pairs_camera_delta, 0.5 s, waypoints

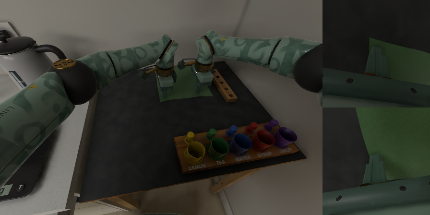R 163 -77 622, 2 64 77, -17 -76 63, 0. L 12 -56 607, 0 64 77, -17 -76 63, 0. Base. Head 0 50. Camera 1334, 0 -64 -77

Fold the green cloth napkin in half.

R: position x=+1 y=+6 z=+11 rotation rx=+0.3 ry=+0.0 rz=+0.1 grip=+1 | L: position x=+0 y=+5 z=+10 rotation rx=+0.3 ry=+0.0 rz=+0.0 | base forward=+0 left=+0 turn_left=+0.0 | head pan=+0.1 tilt=+0.0
